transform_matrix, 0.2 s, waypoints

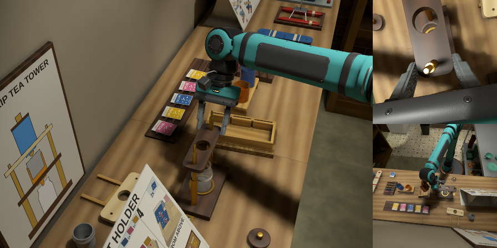R 573 317 182, -30 31 -90, 72 69 0, 55. Base. Camera -120 723 918, 67 -32 -67, -43 -90 0
matrix: -0.627 0.721 -0.295 0.573 0.653 0.693 0.307 0.317 0.426 0.000 -0.905 0.182; gripper: 0.055
base: 0.000 0.000 0.000

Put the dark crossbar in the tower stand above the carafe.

matrix: -0.626 0.722 -0.294 0.574 0.654 0.692 0.308 0.317 0.426 0.000 -0.905 0.148; gripper: 0.045
